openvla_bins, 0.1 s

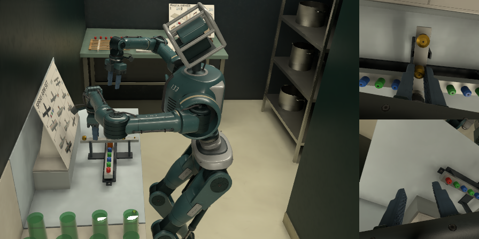R -330 -174 1911, -16 91 39, 76 36 -54, 44. L -369 72 1686, -6 86 50, -1 -50 87, 17. Base. Camera 1043, 6 -86 -50

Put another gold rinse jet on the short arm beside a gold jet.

128 128 128 128 128 128 102 128 128 128 125 166 150 27 128 128 128
